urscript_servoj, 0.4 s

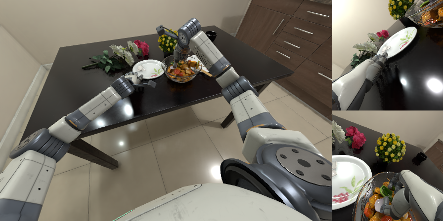R joints 66 37 -41 79 37 -87 55, 606 -255 808, 10 16 -98, 87 -50 1, 13, tips 17 27 107, 18 65 108, 6 45 63, -10 43 56, -22 42 51. L joints 64 17 -72 88 20 -69 61, 573 -24 722, 26 -5 -96, -95 16 -27, 30, tips 55 -104 74, 27 -143 97, 4 -153 101, -17 -145 97, -40 -122 85. Torso joints 362. Camera 108 -25 1143, 55 -20 -81, -34 -94 0
servoj([1.1552, 0.6424, -0.7176, 1.3747, 0.6373, -1.5234, 0.9519]) # right
rq_move(219) # right
set_thumb([0.017, 0.027, 0.107]) # right
set_index([0.018, 0.065, 0.108]) # right
set_middle([0.006, 0.045, 0.063]) # right
set_ring([-0.010, 0.043, 0.056]) # right
set_little([-0.022, 0.042, 0.051]) # right
servoj([1.1168, 0.2906, -1.2492, 1.5303, 0.3530, -1.2048, 1.0593]) # left
rq_move(176) # left
set_thumb([0.055, -0.104, 0.074]) # left
set_index([0.027, -0.143, 0.097]) # left
set_middle([0.004, -0.153, 0.101]) # left
set_ring([-0.017, -0.145, 0.097]) # left
set_little([-0.040, -0.122, 0.085]) # left
set_torso([0.362])

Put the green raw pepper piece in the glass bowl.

servoj([1.1551, 0.6403, -0.7189, 1.3680, 0.6376, -1.5227, 0.9490]) # right
rq_move(229) # right
set_thumb([0.017, 0.028, 0.105]) # right
set_index([0.019, 0.060, 0.106]) # right
set_middle([0.006, 0.044, 0.065]) # right
set_ring([-0.010, 0.042, 0.059]) # right
set_little([-0.021, 0.041, 0.054]) # right
servoj([1.1182, 0.2872, -1.2495, 1.5215, 0.3619, -1.2066, 1.0541]) # left
rq_move(180) # left
set_thumb([0.056, -0.104, 0.075]) # left
set_index([0.026, -0.140, 0.101]) # left
set_middle([0.004, -0.154, 0.101]) # left
set_ring([-0.017, -0.145, 0.098]) # left
